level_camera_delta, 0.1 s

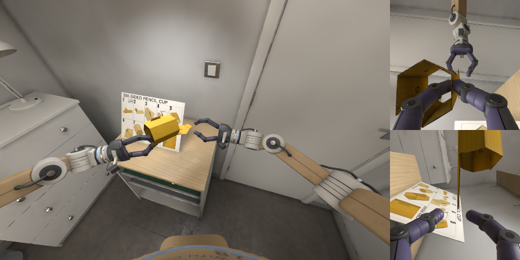R 10 396 418, -94 3 33, 4 -98 19, 30, tips 0 -24 146, 0 23 146. L -153 370 311, 95 -1 30, 5 99 -13, 0, tips 0 3 145, 0 -8 146. Camera 660, 0 70 72, 100 0 0

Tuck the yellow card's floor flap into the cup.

R488498502501499499492t500504500i500496500 L500500500500500500501t500480489i500534476
